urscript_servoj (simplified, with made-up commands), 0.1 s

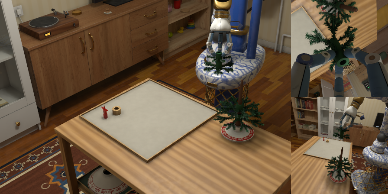R joints -16 8 5 86 -1 64 4, 521 191 381, 37 12 -92, 88 27 39, 22, tips 0 -18 145, 18 8 146, -17 8 146. Torso joints 462. Base. Camera 1951 726 1123, -71 -46 -53, -51 86 -5
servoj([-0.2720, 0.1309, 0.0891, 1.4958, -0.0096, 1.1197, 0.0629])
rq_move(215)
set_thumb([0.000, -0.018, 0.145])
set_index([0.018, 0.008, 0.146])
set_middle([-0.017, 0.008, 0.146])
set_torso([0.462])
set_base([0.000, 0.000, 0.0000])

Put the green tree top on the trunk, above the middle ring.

servoj([-0.3292, 0.2016, 0.1379, 1.3694, -0.0339, 1.1808, 0.0943])
rq_move(241)
set_thumb([0.000, -0.008, 0.141])
set_index([0.001, 0.001, 0.137])
set_middle([0.001, 0.000, 0.137])
set_base([0.000, 0.000, -0.0001])
